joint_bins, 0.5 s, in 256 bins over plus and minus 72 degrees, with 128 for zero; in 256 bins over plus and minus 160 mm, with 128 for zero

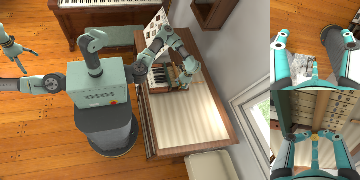R joints 90 35 104 121 69 93 107, 88 -582 94, 0 0 -100, -37 -93 0, 20, tips 0 -19 145, 16 8 145, -15 8 145. L joints 129 89 -100 123 -135 151 -76, 289 453 300, 0 0 -100, 64 -77 0, 142, tips 0 82 147, 71 -41 147, -71 -41 147. Torso joints 335. Base. Camera -415 -82 1082, 46 -13 -88, -18 -98 5

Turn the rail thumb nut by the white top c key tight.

129 128 128 129 129 126 129 9 128 128 128 128 128 128 128 128 128 128 128 128 128 128 128 128 255 128 128 128 128 128 128 128 128 128 128 128 128 128
